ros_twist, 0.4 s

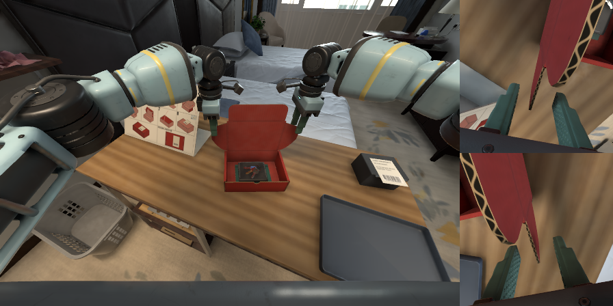R 631 -238 194, -1 0 -100, 100 2 -1, 40. L 623 55 190, 0 -1 -100, -100 -3 0, 40. Base. Head 0 47. Camera 187 0 527, 68 0 -73, 0 -100 0

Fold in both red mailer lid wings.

right_twist: {linear: {x: 0.000, y: 0.000, z: -0.007}, angular: {x: 0.00, y: 0.00, z: 0.00}}
right_gripper: {position: 0.040}
left_twist: {linear: {x: 0.000, y: -0.002, z: -0.001}, angular: {x: 0.00, y: 0.00, z: 0.00}}
left_gripper: {position: 0.040}
cmd_vel: {linear: {x: 0.000, y: 0.000}, angular: {z: 0.000}}
head: {pan: 0.00, tilt: 0.00}
